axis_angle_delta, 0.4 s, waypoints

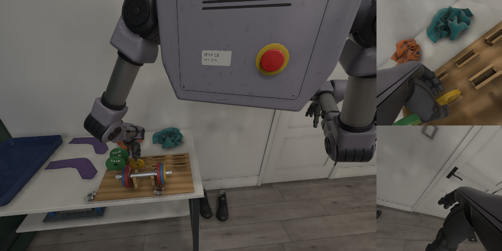R 531 -362 1147, 0 0 -100, 100 0 0, 96, tips 15 -12 123, 26 105 124, 5 106 125, -16 106 122, -40 102 103. L 258 529 908, -27 -12 -95, -88 -37 30, 28, tips 15 -25 124, 22 -68 126, 5 -68 125, -13 -69 122, -33 -69 109. Base. Camera -405 -18 1590, 82 28 -51, 31 -95 -2

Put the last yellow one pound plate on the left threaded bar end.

right position: 0.0 0.0 0.0; rotation: 0.87 0.43 0.24 0.1
left position: 0.0 0.0 -1.2; rotation: 0.96 0.00 -0.27 0.2; gripper: 1.3; thumb: 0.0 -0.8 0.0; index: -0.1 0.9 0.0; middle: 0.0 0.8 0.0; ring: 0.0 0.8 0.0; little: 0.2 0.7 0.0
base: 0.0 0.0 0.0
